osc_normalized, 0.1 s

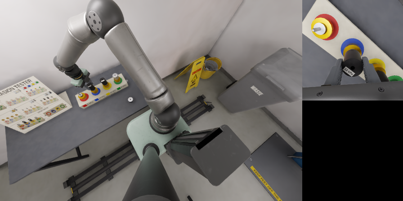R 507 293 143, 0 0 -100, 72 -69 0, 37. Base. Camera -20 120 756, 31 -20 -93, -53 -85 0

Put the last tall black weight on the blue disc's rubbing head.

[0.001, -0.001, -0.017, 0.000, 0.000, 0.000, 0.49, 0.000, 0.000, 0.000]
